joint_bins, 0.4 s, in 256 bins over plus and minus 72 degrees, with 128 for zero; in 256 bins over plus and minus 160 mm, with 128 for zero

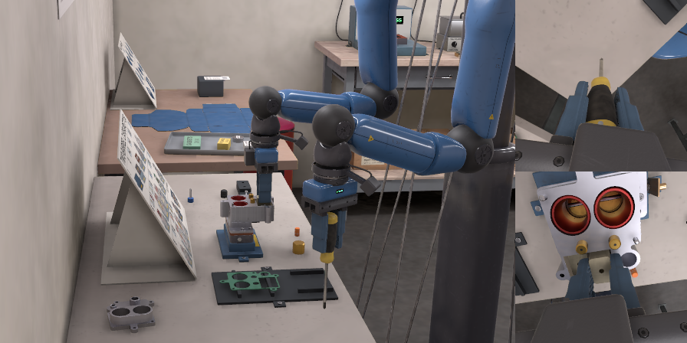R joints -2 -15 115 0 -101 20, 341 -205 126, -1 0 -100, -31 -95 0, 21. L joints 0 -1 112 0 -110 -78, 420 216 177, 0 0 -100, -98 -20 0, 29. Torso joints 845. Base. Camera 1160 1408 746, -42 -86 -30, -90 44 2

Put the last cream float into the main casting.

128 128 128 128 128 128 98 128 128 128 128 128 128 0 128 128 128 128
